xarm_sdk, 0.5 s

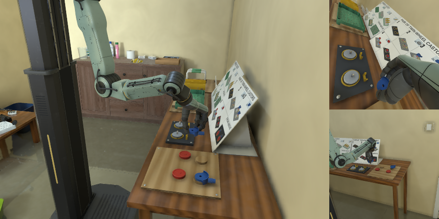R 543 -84 893, 0 -1 -100, 77 64 0, 40, tips 19 25 149, 31 83 149, 8 86 150, -14 49 70. Base. Camera 515 -1022 1363, -10 92 -38, 99 11 1
arm.set_servo_cartesian([543.1, -83.5, 893.1, -179.8, 0.5, 130.0])
arm.set_gripper_position(295)
arm.move_thumb(19.4, 25.3, 148.6)
arm.move_index(30.8, 83.2, 149.5)
arm.move_middle(7.6, 85.6, 150.0)
arm.move_ring(-13.8, 49.3, 69.7)
base.move(0.0, 0.0, 0.0)

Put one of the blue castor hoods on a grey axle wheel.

arm.set_servo_cartesian([503.8, 35.2, 893.0, -180.0, 0.1, 130.2])
arm.set_gripper_position(185)
arm.move_thumb(20.8, 39.7, 145.9)
arm.move_index(29.9, 75.8, 147.8)
arm.move_middle(7.4, 77.1, 147.7)
arm.move_ring(-13.8, 52.0, 67.1)
